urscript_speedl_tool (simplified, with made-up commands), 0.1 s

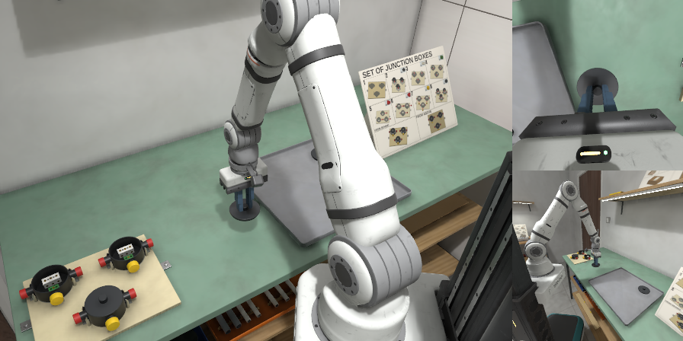R -30 728 814, 0 100 1, -89 1 -46, 16. Base. Camera 824, 0 60 80, 100 0 0

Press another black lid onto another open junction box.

speedl(in_tool([-0.035, 0.234, -0.001, 0.01, 0.04, -0.09]), a=5)
rq_move(254)
set_base([0.000, 0.000, 0.00])
